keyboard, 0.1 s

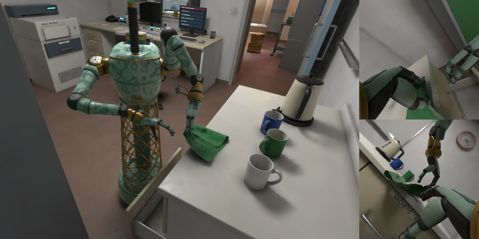R -36 551 691, 57 79 -23, 73 -61 -31, 81, tips 13 -11 103, 18 89 104, 4 89 106. L 67 487 663, 0 100 -9, 8 9 99, 30, tips 13 -18 105, 18 -61 105, 3 -61 105. Camera 1440, 3 56 83, 100 -6 0

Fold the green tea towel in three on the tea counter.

R> a5 r1 s9 x1 L> x1
